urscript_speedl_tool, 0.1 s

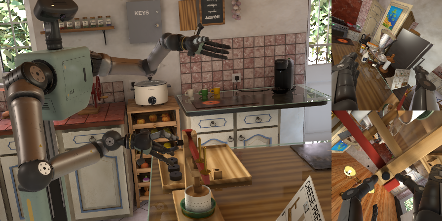R 1 439 1169, 99 9 -7, -4 85 53, 38, tips 0 -29 145, 23 100 131, 0 27 146, -23 100 131. L 196 111 1376, 70 7 -71, -62 -44 -65, 126, tips 0 76 145, 23 -74 147, 0 -74 147, -23 -74 147. Base. Camera 675, -2 26 97, 100 7 0

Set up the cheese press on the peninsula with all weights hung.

speedl(in_tool([-0.011, 0.053, -0.084, -0.13, -0.26, -0.50]), a=5) # right
rq_move(173) # right
set_thumb([0.000, -0.014, 0.001]) # right
set_index([0.000, 0.000, 0.000]) # right
set_middle([0.000, 0.000, 0.000]) # right
set_ring([0.000, 0.000, 0.000]) # right
speedl(in_tool([0.001, 0.004, -0.005, 0.00, 0.00, 0.00]), a=5) # left
rq_move(0) # left
set_thumb([0.000, 0.000, 0.000]) # left
set_index([0.000, 0.000, 0.000]) # left
set_middle([0.000, 0.000, 0.000]) # left
set_ring([0.000, 0.000, 0.000]) # left
set_base([0.000, 0.000, 0.00])
